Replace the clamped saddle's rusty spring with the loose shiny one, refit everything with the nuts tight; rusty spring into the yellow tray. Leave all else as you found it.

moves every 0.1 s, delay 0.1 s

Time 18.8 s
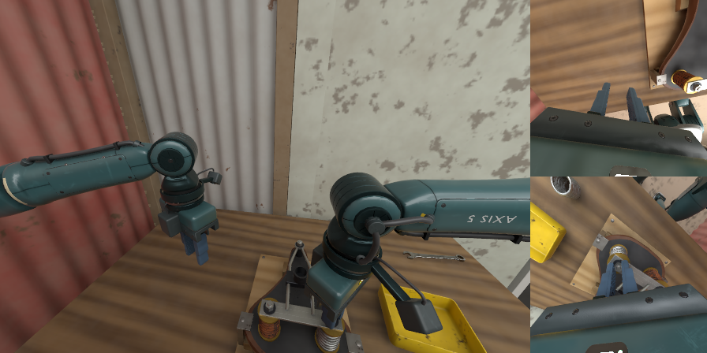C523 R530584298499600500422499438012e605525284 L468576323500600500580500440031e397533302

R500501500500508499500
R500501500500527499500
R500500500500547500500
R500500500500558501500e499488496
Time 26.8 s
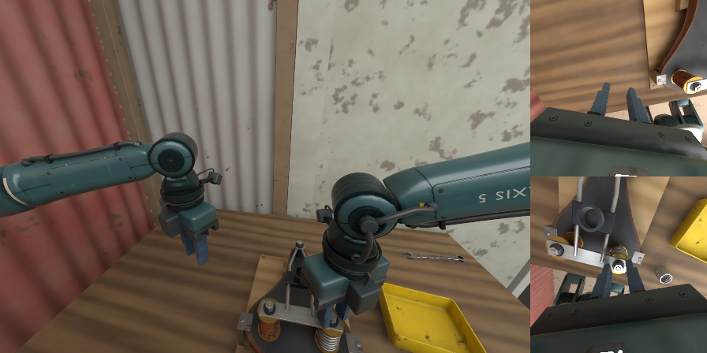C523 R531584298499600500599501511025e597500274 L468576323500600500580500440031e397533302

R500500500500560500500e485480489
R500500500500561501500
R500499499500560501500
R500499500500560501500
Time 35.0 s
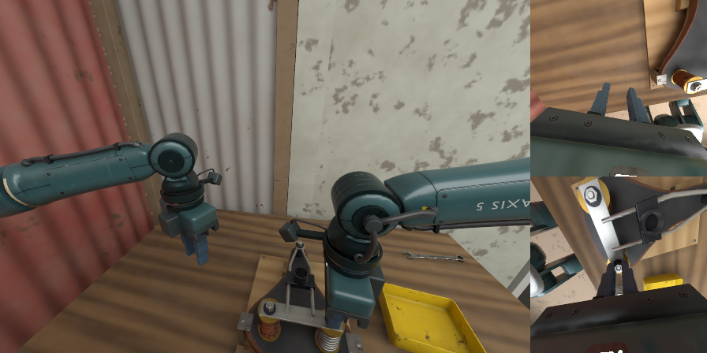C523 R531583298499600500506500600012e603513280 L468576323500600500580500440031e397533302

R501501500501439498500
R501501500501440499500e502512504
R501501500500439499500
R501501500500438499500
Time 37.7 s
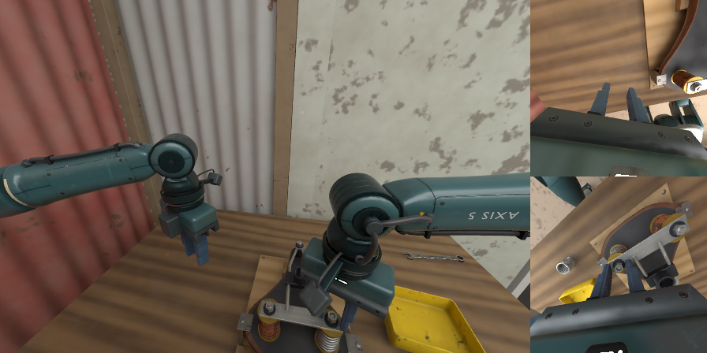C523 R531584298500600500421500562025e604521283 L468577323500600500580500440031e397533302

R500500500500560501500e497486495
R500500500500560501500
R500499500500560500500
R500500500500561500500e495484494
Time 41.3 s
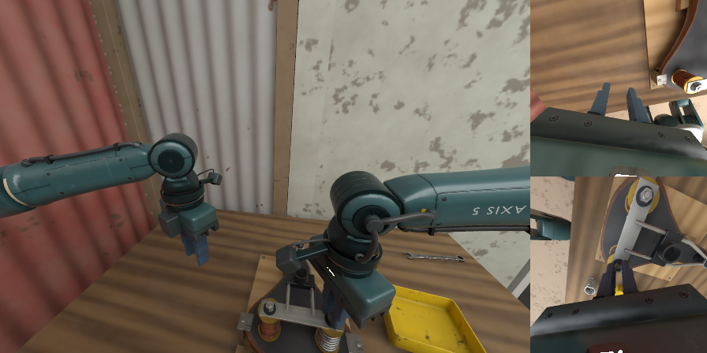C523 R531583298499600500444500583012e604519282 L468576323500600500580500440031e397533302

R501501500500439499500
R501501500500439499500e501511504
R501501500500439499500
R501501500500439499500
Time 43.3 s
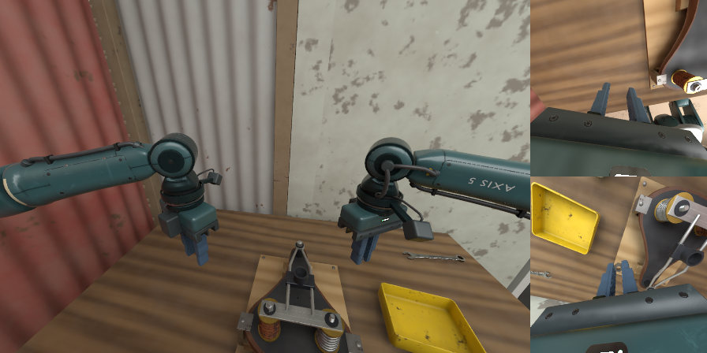C523 R556580327500600500404500471012e613530278 L468576323500600500580500440031e397533302

R527540531500516500500
R521549525501516500500
R514554517501516499500
R509555511501515500500e498522505
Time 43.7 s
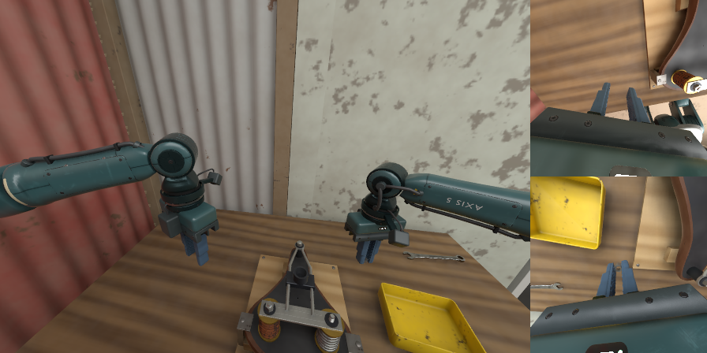C523 R564596337500600500400500491012e614537280 L468576323500600500580500440031e397533302

R504548505501513500500e498519504
R502537502501509500500e498515503
R500524501500505500500e498511502
R500515500500502500500e500507501
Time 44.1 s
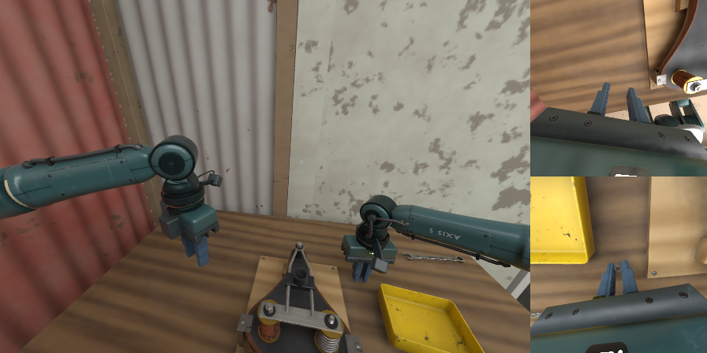C523 R566615339500600500400500508012e613546281 L468577323500600500580500440031e397534302

R500506500e500502500
hold
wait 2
R500500500
hold
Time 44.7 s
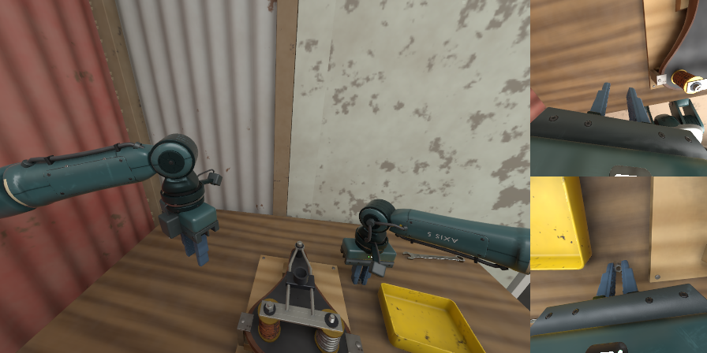C523 R566616339500600500400500509012e613546281 L468577323500600500580500440031e397534302

hold
hold
R500500500500500500518
hold
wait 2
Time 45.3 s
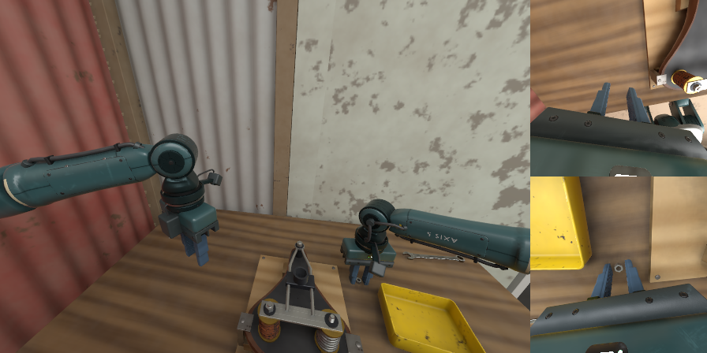C523 R566616339500600500400500509028e613546282 L468577323500600500580500440031e397534302

R500499500
R500490500
R500478500500501500500
R499471500500516500500
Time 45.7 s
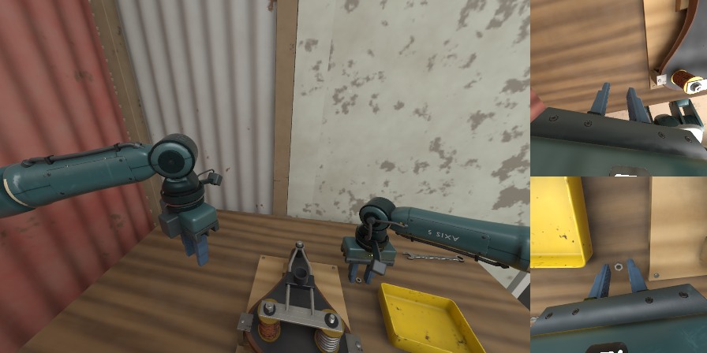C523 R566612339500600500400500509030e613545281 L468577323500600500580500440031e397533302

R499470499500535500500
R498468500500549501500
R497468500500555501500
R496469501500558500500e497482500
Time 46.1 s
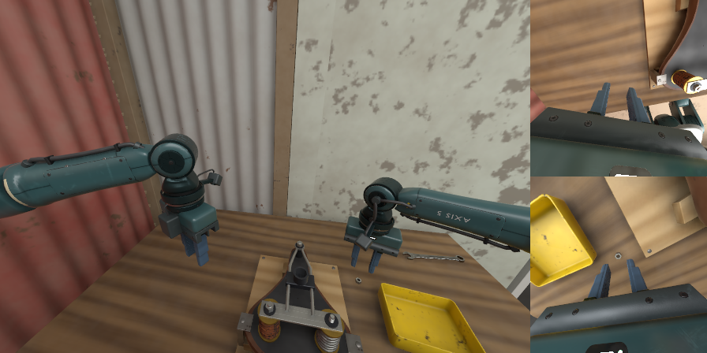C523 R566599339500600500424500565030e613539281 L468577323500600500580500440031e397533302

R493469502500558500500e494480502
R491469502501559500500e493480502
R488471502501558501500e491483504
R485473503500558501500e488482505
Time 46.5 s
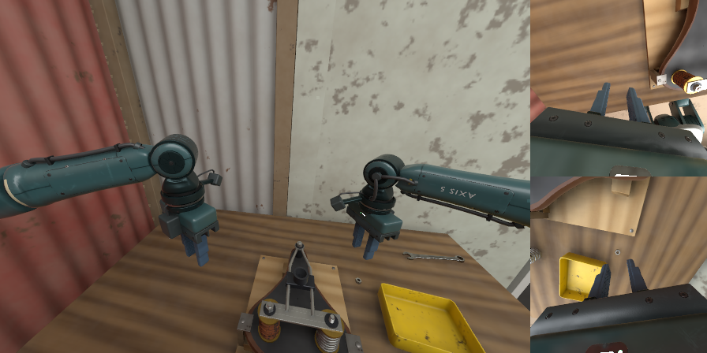C523 R563588340500600500487500599030e611533281 L468577323500600500580500440031e397533302

R481475504500558501500e485483507
R477480504500558500500
R474484505500559500500
R471490506500559501500 L507500496500503500500
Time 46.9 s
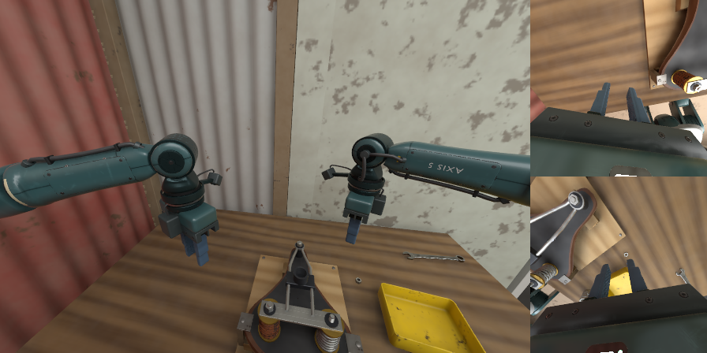C523 R554578341500600500564500576030e605526284 L468577323500600500580500440031e397533302

R470495506501558501500 L516500491500507500500
R469499506501558500500 L529500483500513500500
R468501506500558500500e473489510 L539500477500518500500
R469504506500558501500 L546500473500521500500
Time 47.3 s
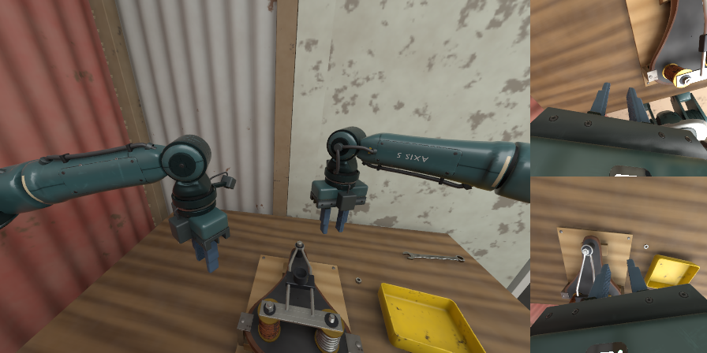C523 R542577344500600500600500505030e596522289 L476576319500600500572500430031e402533306

R470506507501559501500 L548500472500521500500e545490523
R472511506501558501500 L547502472500521500500e548490520
R475515505500556501500 L545503474500520500500
R483517503500547501500 L536505480500516500500
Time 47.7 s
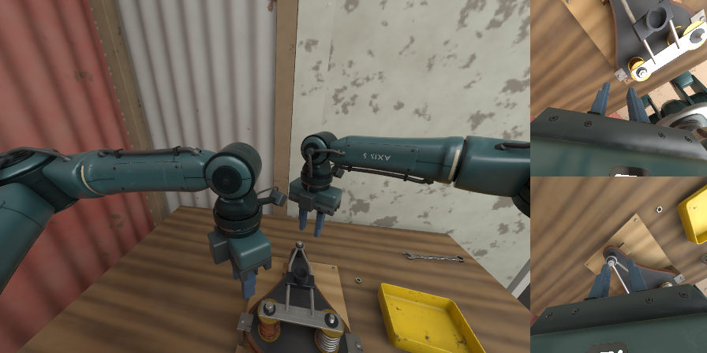C523 R529581346500600500564500423030e582520294 L498577306500600500544500410031e425528317

R492516502500535500500 L525506486500512500500
R497510501500520500500 L512505493
L504503497500502499500
hold
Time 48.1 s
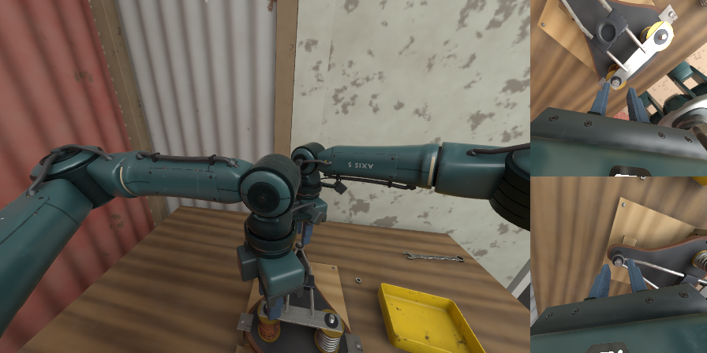C523 R526586347500600500534500406030e580521295 L505579302500600500534500406031e432529319

R500499500501500500500 L500500500
hold
R501500500500500500500
R501500500500500500491 L500500500500500500490
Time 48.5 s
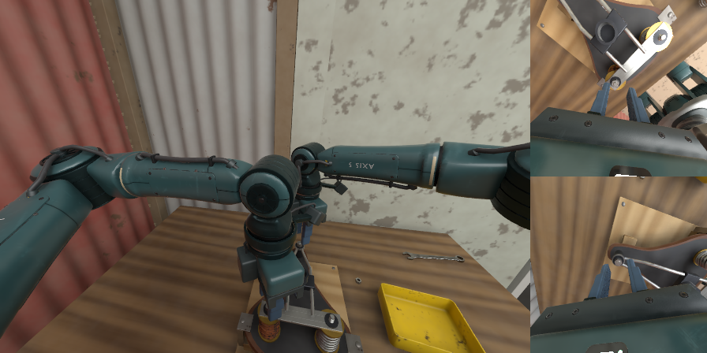C523 R526585347500600500534501406030e580521294 L505579302500600500534500406031e432529319

R500502500 L500501502
R499503500 L500503503
R499505500 L499505504
R499505500 L499505504
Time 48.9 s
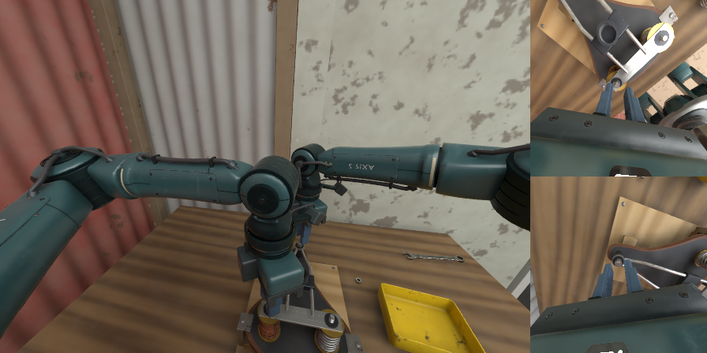C523 R526587347500600501534501406021e580521295 L505580303500600500534500406021e432530319

R499505500 L500505504
R499505500499500500500 L500505502
R500506500 L500505501
R500506500 L500505500
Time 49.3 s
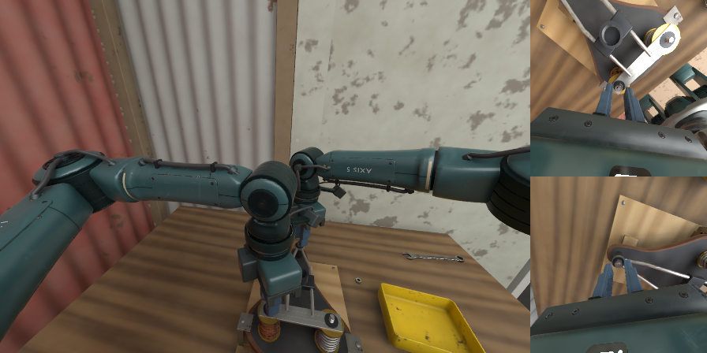C523 R526588347500600500534500406021e580522295 L505582304500600500534500406021e432531319

R500506500 L500506500
R500505500 L500506500
R500506500 L500506500
R500506500 L500506500
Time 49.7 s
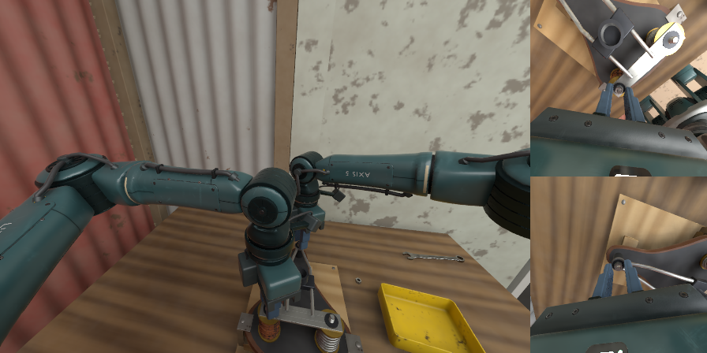C523 R526591347500600500534500406021e580523296 L505585304500600500534500406021e432532319

R500506500 L500506500
R500505500 L500505500
R500500500 L500500500
hold
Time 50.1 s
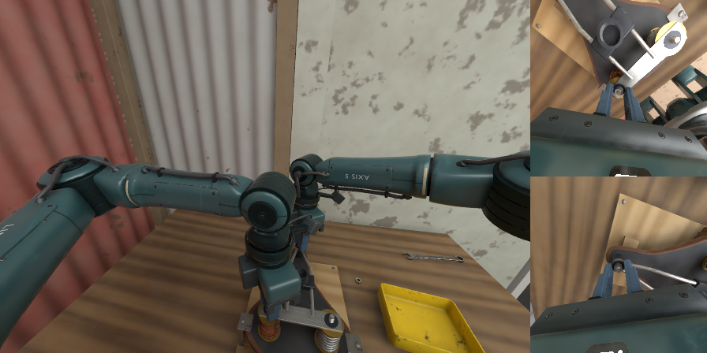C523 R526592347500600500534500406021e580524296 L505585304501600500534500406021e432533320

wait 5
R500501500
R500502500
R500504500
R500500500
hold
hold
hold
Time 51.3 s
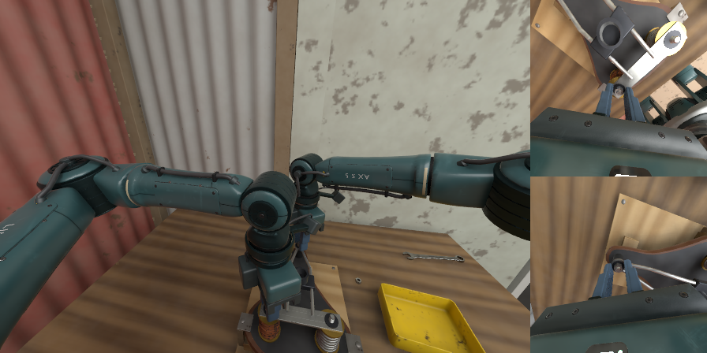C523 R526592347500600500534500406021e580524296 L505585304500600500534500406021e432533320

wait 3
R500499500 L500499500
R500498500500500500479 L500498500500500500479
hold
hold
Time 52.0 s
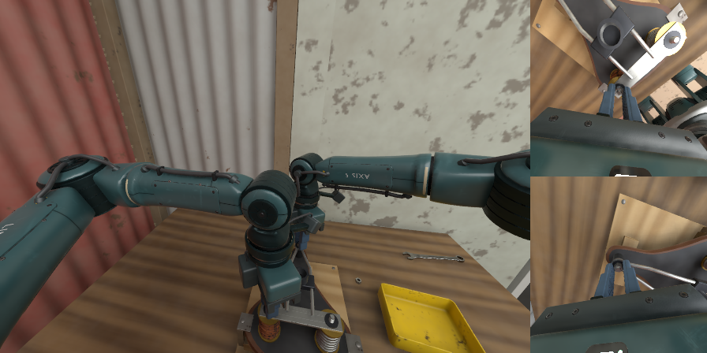C523 R526591347500600500534500406013e580524296 L505585304500600500534500406013e432533320

hold
R500500500500498500500 L500500501500498500500
R500500500500487499500 L500500501500487500500
R500500500500474499500 L500500501500474500500
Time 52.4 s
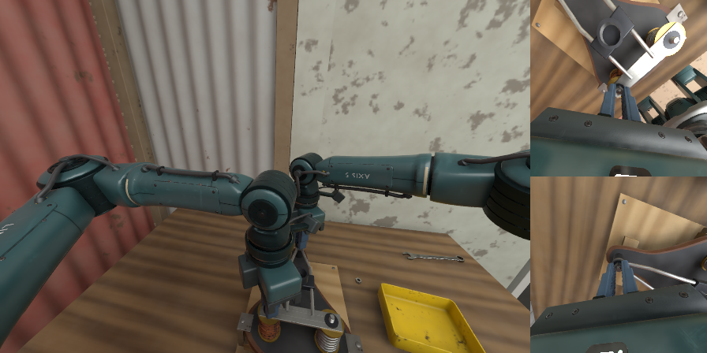C523 R526591347500600500540500408012e580524296 L505585304500600500540500408012e432533320

R500500500500467500500 L500500501500467500500
R500500500500465500500 L500500501500463500500
R500500500500458500500 L500500501500456500500e499491498
R500500500499450499500 L500500501500447500500
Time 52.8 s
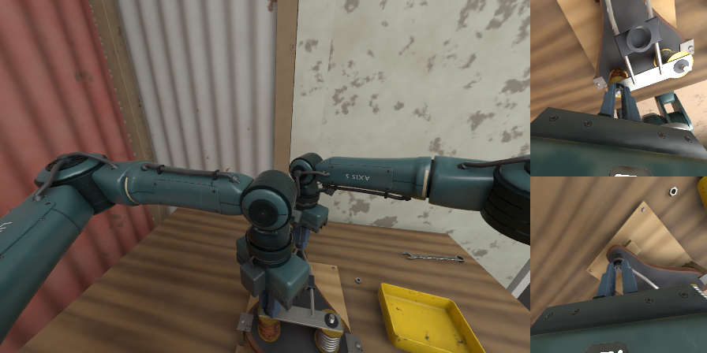C523 R526591347500600500581500441012e581526296 L505585304500600500581500441012e432531319

R500500500499445499500 L500500501500443500500
R500500500500443499500 L500500501500441500500e499488497
R501500500500443500500 L500500501500441500500
R501500500500443499500 L500500501500441500500
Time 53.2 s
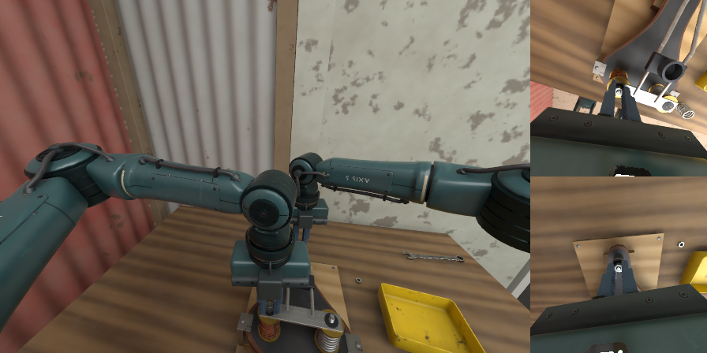C523 R526591347500600500600500506012e581528297 L505585304500600500600500508012e432527318

R501500500499443499500 L500500501500441500500
R501500499499443499500 L499500501500441500500e499488496
R501500500499444499500 L499500501500442500500
R501500500500444499500 L499500501500442500500
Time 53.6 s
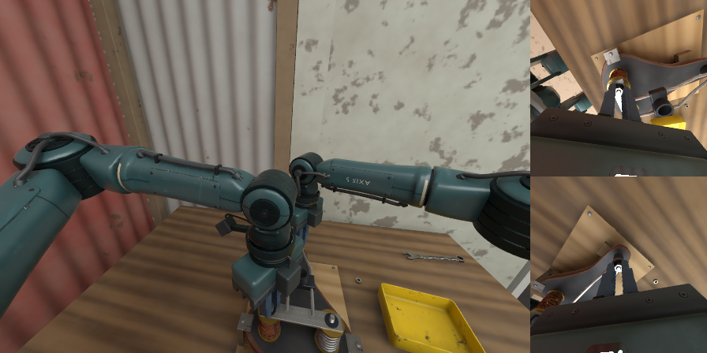C523 R526591347500600500556500583012e582531297 L505585304501600500553500585012e432522317

R501500500500443499500 L499500501500441500500e500488496
R501500500499444499500 L499500501500442500500
R501500500499444499500 L499500501500442500500
R501500500499443499500 L499500501500441500500e501486494
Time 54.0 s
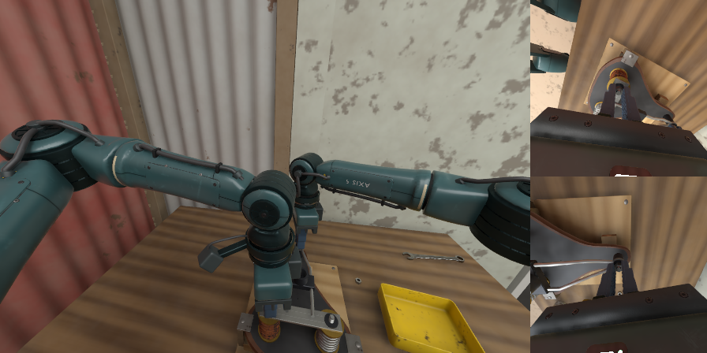C523 R525591347500600500489500599012e582533297 L505585304501600500484500599012e432519316

R501500500500443499500 L499500501500441500500
R501500500500443499500 L499500501500442500500
R501501500499444499500 L499500501500442500500e502485493
R501501500499444499500 L499500501500441500500
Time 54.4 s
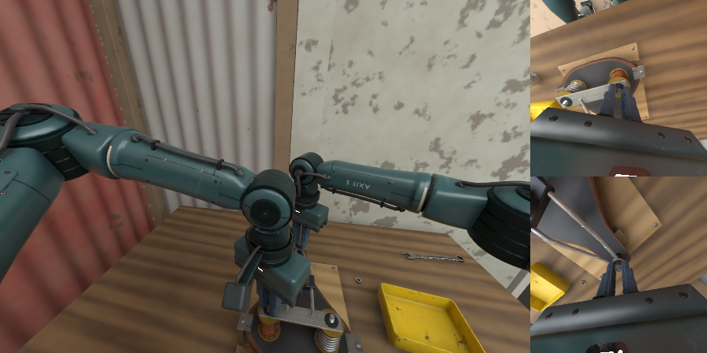C523 R526591347500600500420499560012e583535297 L505585304501600500417500555012e432514314

R501501500499443499500 L499499501500441500500
R501501500499443499500 L499499501500441500500e503484492
R501501500500443499500 L499500501500442500500
R501501500500447499500 L500500501500445499500
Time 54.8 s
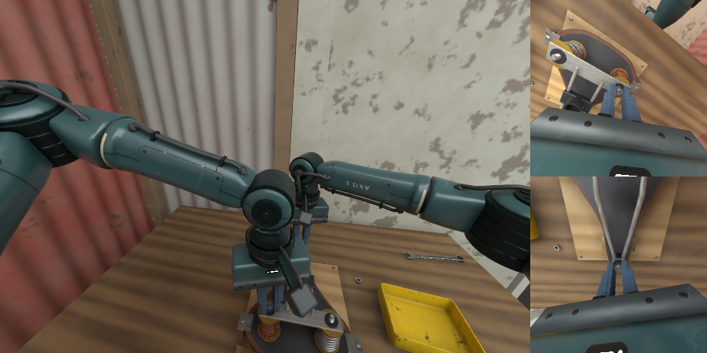C523 R526591347499600500403500474012e583537298 L505585304500600500406500466012e434506310

R501501500500466499500 L500500501500464499500e502489493
R501501500499487499500 L500500501500486500500
L500500501500497500500
hold
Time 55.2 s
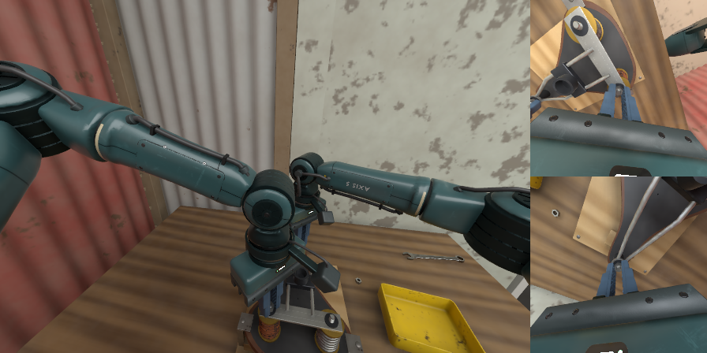C523 R526591347500600500416500446012e583538298 L505585304501600500421500439012e435503308

R500501500500500500513 L500500501500500500513
R501501500500502500500 L500500501500502500500
R500500500500507500500 L500500500500507500500
R500500500500527500500e500494499 L500500500501526500500
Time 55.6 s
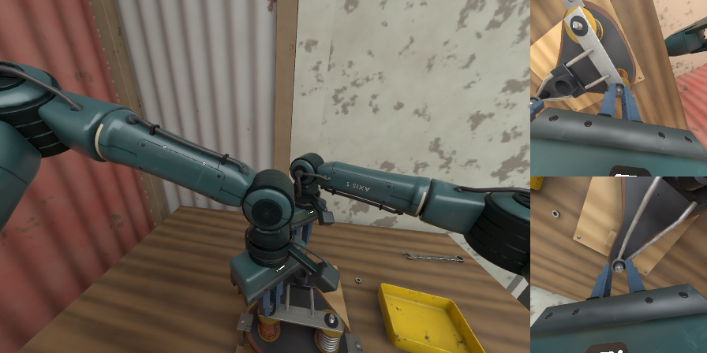C523 R526591347500600500415500448025e583538298 L505585304501600500420500440012e434503308

R499500500500547500500 L500500500501547500500
R499499500501558500500 L500500500500558501500e497514508
R499500500501560500500 L500500500500560501500
R500500500500560501500 L500500500500561500500
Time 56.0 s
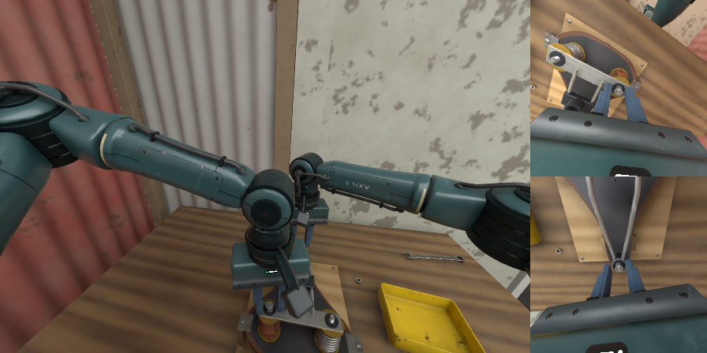C523 R526591347500600500402500521025e583535297 L505584304500600500401500512025e433509311

R500500500500560501500 L500500500500561500500e497515507
R500500500500561501500 L500500500501560500500
R500500500501561500500 L500500500501560500500
R500500500501561500500 L499500500500561501500e499513506
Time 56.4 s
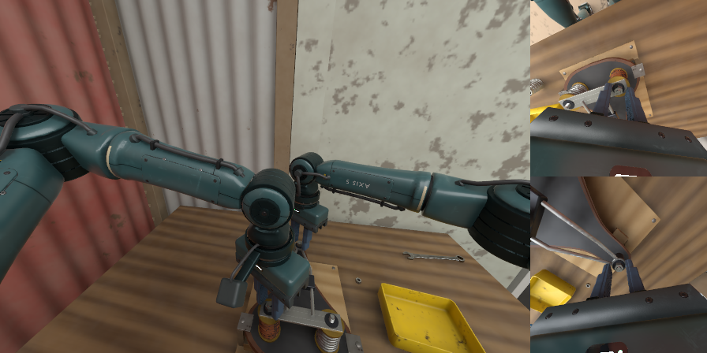C523 R526591347500600500453500588025e583534297 L505584304501600500444500583025e432516314

R500500500500560500500 L500500500500561501500
R500499500500560501500 L501500500501561500500
R500500500501561501500e499492499 L500501500501560500500e498512504
R500500500501560500500 L500500500500560501500
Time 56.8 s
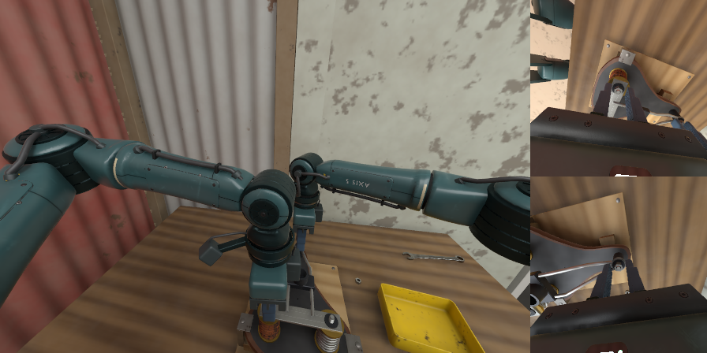C523 R526591347500600500536500593025e582532297 L505585304501600500527499596025e431521316

R500500500500560500500 L500500500500560501500e501509503
R500499501500560501500 L500500500500560500500
R500500500501560501500 L500500500500560500500
R500500500501560500500 L500500500501561500500e500510503
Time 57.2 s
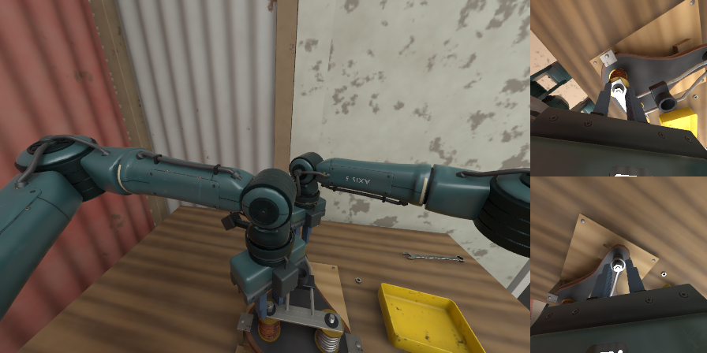C523 R526591347500600500594500534025e582529297 L505584304500600500591500542025e431526318

R500500500500561500500 L500500500501561500500
R499500500500561501500 L500500500500561500500e500508502
R499500500501561501500 L500500500500560501500
R500500500500560500500e496490498 L500500500501560500500
